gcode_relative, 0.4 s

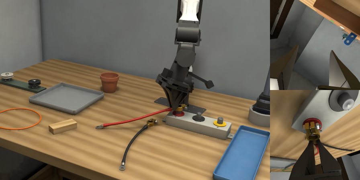R 221 -252 866, 32 -20 -92, 54 84 0, 12. L 278 322 906, 96 -23 -16, 17 92 -36, 75. Camera 1224 191 1342, -80 -48 -36, -53 85 5

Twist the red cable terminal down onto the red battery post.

T1 G91 G1 X0.3 Y1.3 Z-4.5 A-0.2 B-1.8 C4.3 S6.8
